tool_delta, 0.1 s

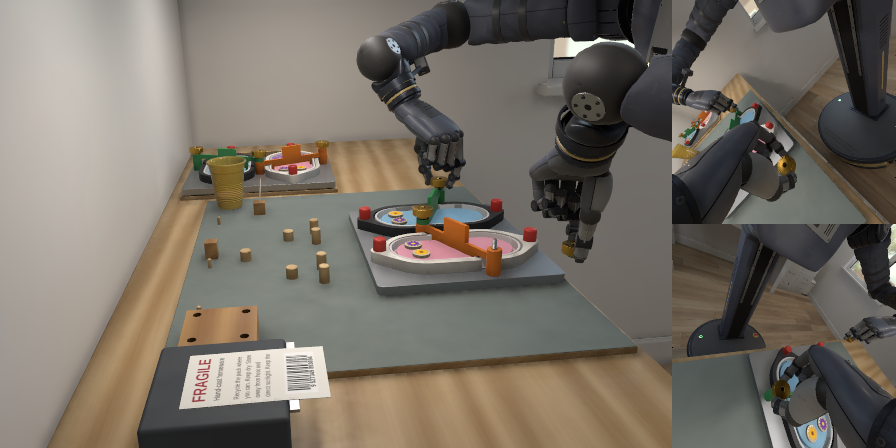R 164 284 1018, 3 100 4, 77 0 -64, 12, tips 15 28 124, 15 65 125, 6 45 62, -10 43 56, -22 41 51. L 270 272 680, 0 100 0, -15 0 -99, 11, tips 15 -29 124, 15 -67 125, 6 -44 64, -10 -41 57, -22 -41 51. Base. Camera 360, -1 33 94, 100 3 0

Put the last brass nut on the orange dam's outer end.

R500500501500500500488t501510498i501490497m500500500r500500500l501499501 L493495490500500483489t501490498i501510498m500499499r499499499l500499499 B500500500
